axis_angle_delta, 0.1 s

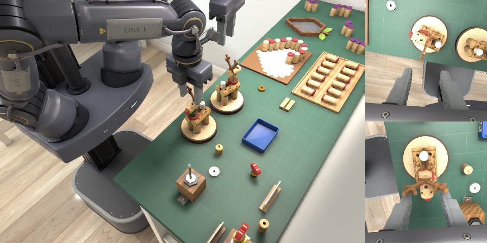R 431 65 178, 0 0 -100, 99 -12 0, 40. L 432 250 255, 0 0 -100, 0 -100 0, 39. Base. Camera 728 -339 685, -40 49 -77, 82 56 -8

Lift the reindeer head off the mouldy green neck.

right position: 0.0 0.0 -2.2; rotation: 0.38 -0.83 0.40 0.1
left position: 0.0 0.0 0.0; rotation: 0.77 -0.57 0.28 0.1
